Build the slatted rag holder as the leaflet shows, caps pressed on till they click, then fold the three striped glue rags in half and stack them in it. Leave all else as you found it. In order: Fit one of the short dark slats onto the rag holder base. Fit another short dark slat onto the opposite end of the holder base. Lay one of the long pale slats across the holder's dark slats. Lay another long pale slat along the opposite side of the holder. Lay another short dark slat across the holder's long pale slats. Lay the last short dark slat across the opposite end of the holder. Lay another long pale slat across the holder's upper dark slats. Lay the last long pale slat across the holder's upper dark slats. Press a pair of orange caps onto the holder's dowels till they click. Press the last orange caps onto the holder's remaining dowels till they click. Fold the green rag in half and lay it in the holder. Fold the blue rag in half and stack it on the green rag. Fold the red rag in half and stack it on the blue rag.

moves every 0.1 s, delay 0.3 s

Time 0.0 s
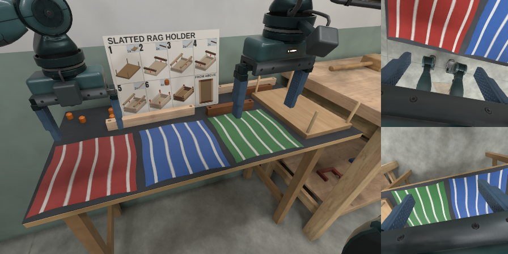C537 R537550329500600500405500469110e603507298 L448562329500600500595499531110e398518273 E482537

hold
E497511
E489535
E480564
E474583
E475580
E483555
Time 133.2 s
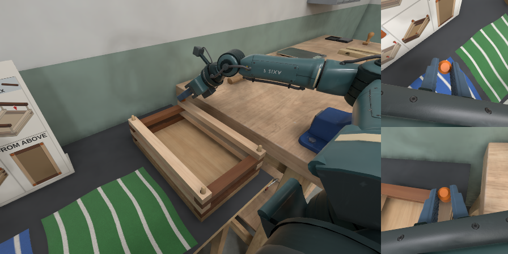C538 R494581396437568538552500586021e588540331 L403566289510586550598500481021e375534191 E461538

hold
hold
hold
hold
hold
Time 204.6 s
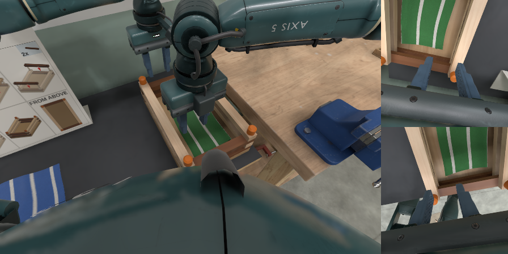C555 R503587313500600500588500547040e576522304 L478587359501600499412500452040e416532316 E507555

B482520500
B480522500
B477525500
B475528500
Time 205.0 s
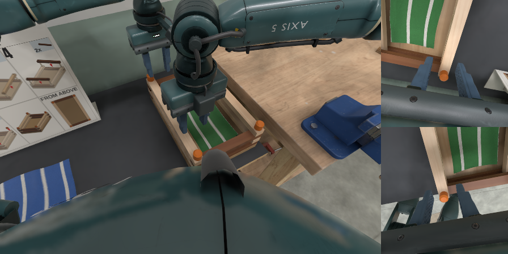C555 R503587313500600500588500547040e576522304 L478587359501600499412500452040e416532316 E507555

B474530500
B472532500
B470534500
B469535500
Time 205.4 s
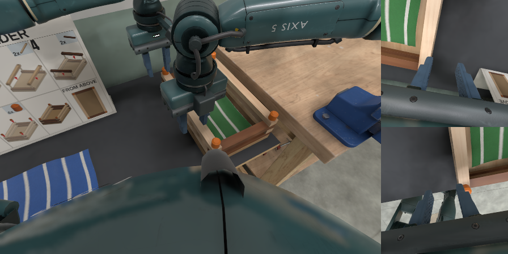C554 R503587313500600500588500547040e576522304 L478587359501600499412500452040e416532316 E507555

B468537500
R499500500 B467537500
B466538500
B466538500
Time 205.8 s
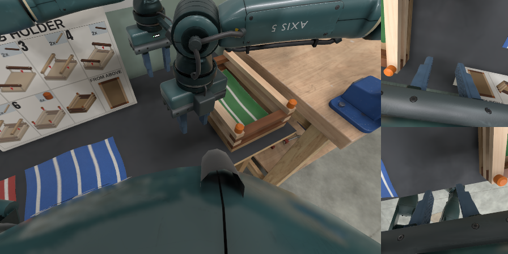C555 R503587313500600500588500547040e573522303 L478587359501600499412500452040e414532315 E507555

B467538500
B467538501
B468536501
B468535500
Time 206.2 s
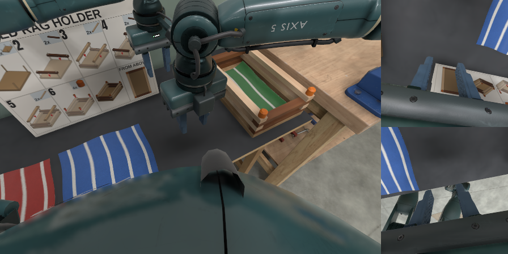C554 R503587313500600500588500547040e576522305 L478587359501600500412500452040e416532316 E507554

B469534500
B471533500
B473531500
B475528500
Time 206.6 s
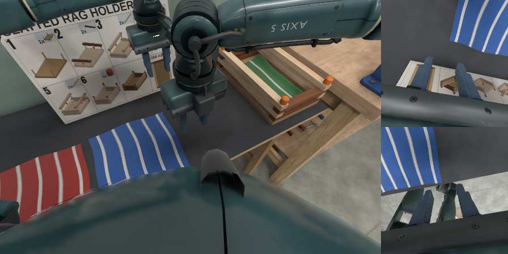C554 R503587313500600500588500547040e576522304 L478587359501600500412500452040e416532316 E507554

B477526500
B480523500
B483520500
B485517500
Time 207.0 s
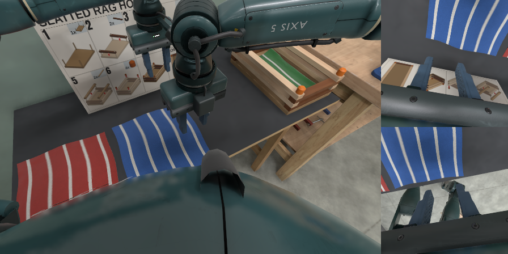C554 R503587313500600500588500547040e576522304 L478587359501600499412500452040e416532316 E507554

B488514500
B491511500
B494507500
B496503500
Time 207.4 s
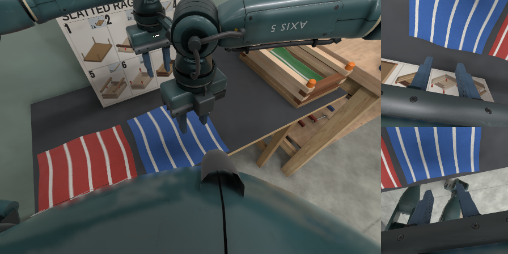C554 R503587313500600500588499547040e576522304 L478587359501600500412500452040e416532316 E507554

hold
hold
hold
hold
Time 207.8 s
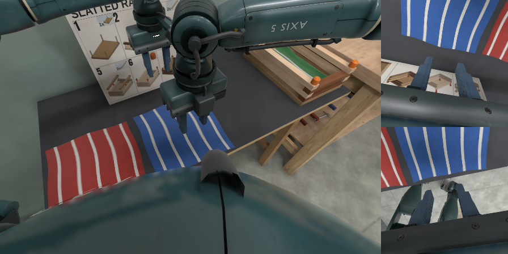C554 R503587313500600500588499547040e576522304 L478587359501600500412500452040e416532316 E507554

hold
R500503500 L500503500
R501507500 L501508500
R501514501 L501514501
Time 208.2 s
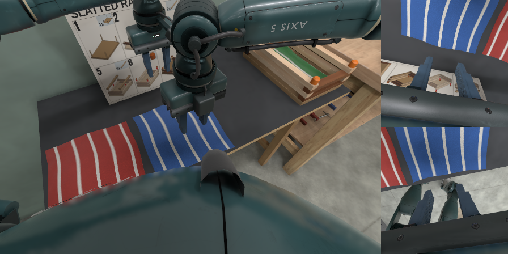C554 R503587313500600500588500547040e576522304 L478587359501600499412500452040e416532316 E507554

R501521501 L501520501
R502528501 L502529501
R502534501 L503535501
R503540502 L503540501
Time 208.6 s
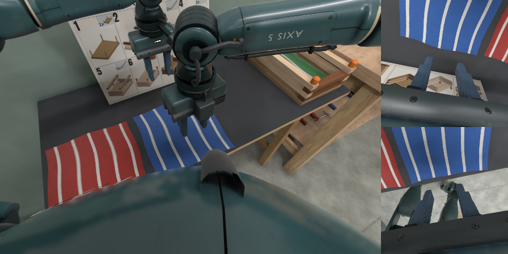C554 R503591313500600500588500547040e576524305 L478590360501600500412500452040e416534316 E507554

R503542502 L503543502501500500500e506516501
R502538502 L503539502e507515501
R502532502 L502532501
R502525502 L502525500
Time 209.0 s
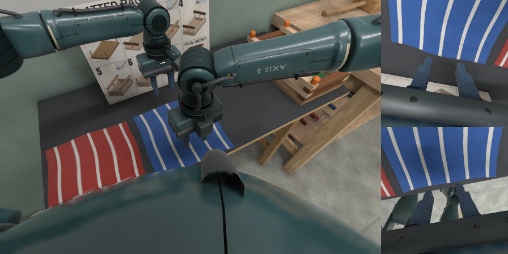C554 R504608314500600500588500547040e575532306 L480608360501600499412500452040e418542317 E507554

R501519501 L501520500
R500513500 L501513501
R500508500 L500508501
R501506500 L500507500
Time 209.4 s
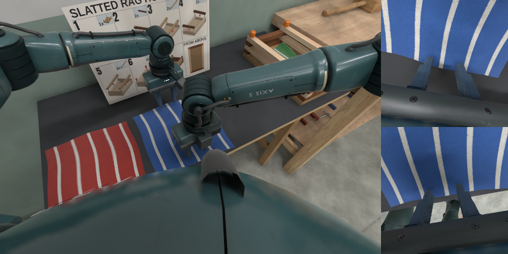C554 R505621315501600500588499548040e574540306 L481621361501600500412501452040e421548317 E507554

R500506500 L500507500
R500506500 L500505500
R500505500 L500504500
R500503500 L500503500
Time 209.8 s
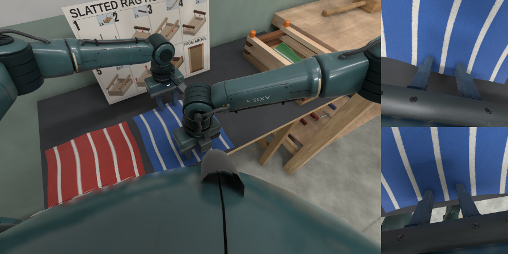C554 R505625315501600500588499547040e574543306 L481625361501600500412501452040e422550317 E507554

hold
hold
R500502500500500500492 L500503500500500500492
hold
hold
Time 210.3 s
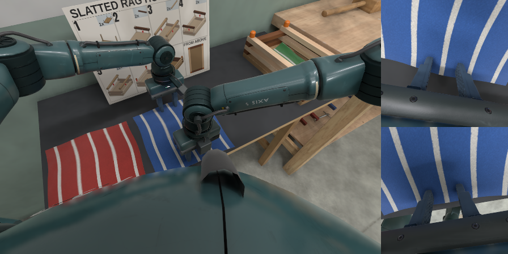C554 R505627315501600500588499548040e573544306 L481626361501600500412501452040e423551317 E507554

hold
R500502500500501500496 L500503500499500500495
hold
L499503499
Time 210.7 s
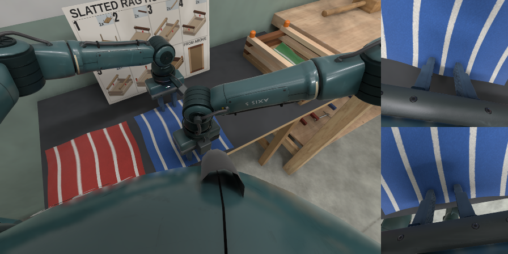C554 R505626315501600501588499548033e573544306 L481626361501600501412501452033e423551317 E507554

hold
R500502500499500500493 L499503499500500500494
hold
hold
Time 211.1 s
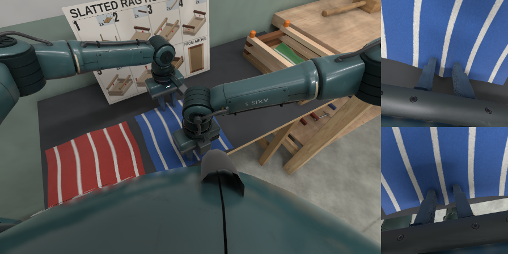C554 R505626315501600501588499547030e573544306 L481626361501600500412501452029e423551317 E507554

hold
R500502500500500500495 L500503500499500500495
hold
hold
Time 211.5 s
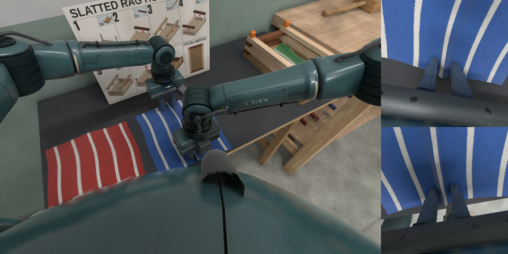C554 R505626315501600500588499547023e573544306 L481626361501600501412501452024e422551317 E507554

hold
R501502500500500500494 L500503500500500500494
hold
L499503499
hold
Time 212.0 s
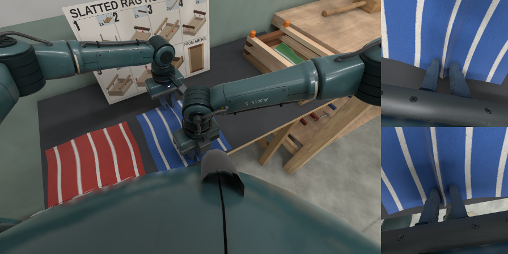C554 R505626315501600500588499547019e573544306 L481626361501600500412501452019e423551317 E507554

R500502500500500500493 L499503499499500500493
R500502500500500500493 L499503500499500500493
L500503500
R501502501500500500495 L500503500500500500495
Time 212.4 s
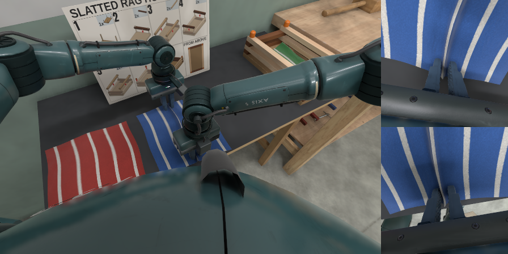C554 R505626315501600500588499547014e573544306 L481626361501600501412501452014e422551317 E507554

hold
hold
hold
hold
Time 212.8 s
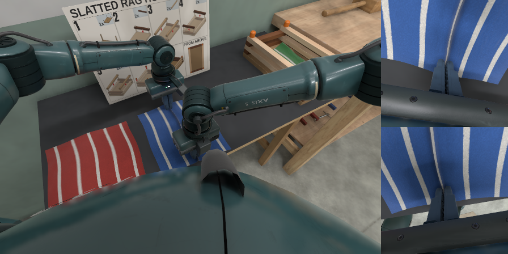C554 R505626315500600500588500547002e573544306 L481626361501600501412501453002e423551317 E507554

hold
R502499501 L500500500
R502494501 L500495500
R500486501 L500487500
R499479500 L499479500
R500476499500500499500 L499476500
R500474500e501482500 L500474500e497486501
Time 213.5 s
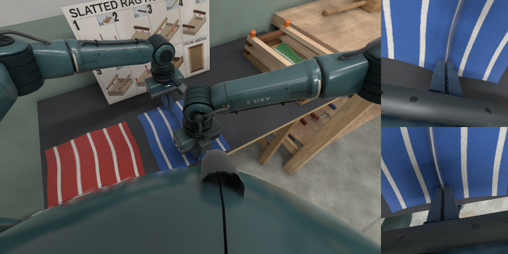C555 R505624314500600500588499547002e574543306 L481624361501600500412501453002e422551317 E507555

R500474500e502482500 L501474500499500500500e498484501
R500474500499500500500 L500474500
R500473500 L500474500
R500474500 L500474501
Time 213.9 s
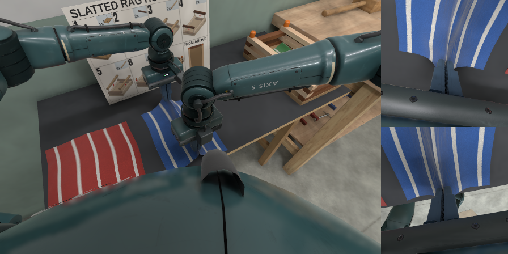C554 R505614315501600501588499547002e575537306 L481614361501600500412501453002e420546317 E507555

R500474500 L500474500
R499473500 L500473500
R499470500 L499470500
R499467500 L499467500
